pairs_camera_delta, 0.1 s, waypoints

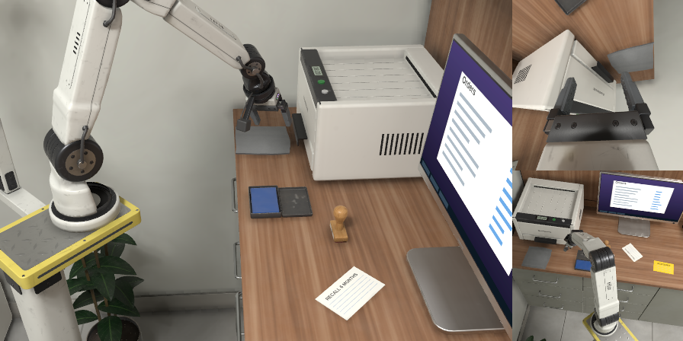R 38 -118 1313, 28 58 77, -92 -7 39, 68. Camera 811, 0 -83 -55

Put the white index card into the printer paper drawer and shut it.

position x=+3 y=-4 z=+20 rotation rx=+1.6 ry=+0.3 rz=-5.0
